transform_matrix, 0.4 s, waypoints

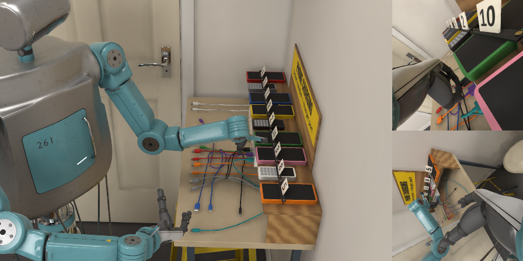R 432 124 201, -59 78 21, 35 48 -80, 96, tips 15 -12 123, 21 106 124, 4 106 125. L 315 575 77, -5 11 -99, 64 -76 -12, 0, tips 17 -38 107, 20 -51 109, 7 -45 63. Base. Camera 1096 -532 1072, -55 62 -56, 74 67 0
right matrix: 0.723 0.354 -0.594 0.432 0.403 0.482 0.778 0.124 0.561 -0.802 0.206 0.201; gripper: 0.096; thumb: 0.015 -0.012 0.123; index: 0.021 0.106 0.124; middle: 0.004 0.106 0.125
left matrix: 0.763 0.644 -0.054 0.315 0.645 -0.755 0.114 0.575 0.033 -0.122 -0.992 0.077; gripper: 0.000; thumb: 0.017 -0.038 0.107; index: 0.020 -0.051 0.109; middle: 0.007 -0.045 0.063
base: 0.000 0.000 0.000

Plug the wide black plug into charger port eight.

right matrix: 0.723 0.354 -0.594 0.432 0.403 0.482 0.778 0.125 0.561 -0.802 0.205 0.201
left matrix: 0.762 0.645 -0.054 0.319 0.646 -0.754 0.117 0.579 0.035 -0.124 -0.992 0.077; thumb: 0.020 -0.053 0.099; index: 0.022 -0.039 0.099
